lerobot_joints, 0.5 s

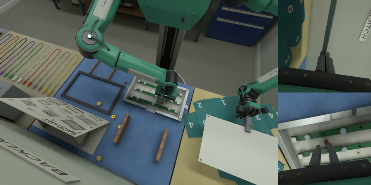R joints 76 0 -115 94 -107 67 -78, 411 109 808, 0 0 -100, 0 -100 0, 20. L joints 55 81 -122 108 -75 -71 63, 464 504 896, 100 0 0, 0 1 100, 1. Torso joints 710. Base. Camera 793 131 1549, -44 -21 -87, -38 93 -3
{"right_j1.pos": 76.3, "right_j2.pos": -0.5, "right_j3.pos": -115.1, "right_j4.pos": 94.5, "right_j5.pos": -106.9, "right_j6.pos": 67.0, "right_j7.pos": -78.4, "right_grip.pos": 18, "left_j1.pos": 55.2, "left_j2.pos": 81.1, "left_j3.pos": -122.2, "left_j4.pos": 108.1, "left_j5.pos": -75.3, "left_j6.pos": -71.3, "left_j7.pos": 63.1, "left_grip.pos": 1, "t1.pos": 710.3, "forward.pos": 0.0, "left.pos": 0.0, "turn_left.pos": 0.0}

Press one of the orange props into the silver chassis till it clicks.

{"right_j1.pos": 76.0, "right_j2.pos": -0.5, "right_j3.pos": -115.3, "right_j4.pos": 94.1, "right_j5.pos": -107.1, "right_j6.pos": 66.8, "right_j7.pos": -78.6, "right_grip.pos": 0, "left_j1.pos": 55.1, "left_j2.pos": 81.0, "left_j3.pos": -122.2, "left_j4.pos": 108.0, "left_j5.pos": -75.5, "left_j6.pos": -71.7, "left_j7.pos": 63.2, "left_grip.pos": 0, "t1.pos": 710.4, "forward.pos": 0.1, "left.pos": 0.1, "turn_left.pos": 0.0}
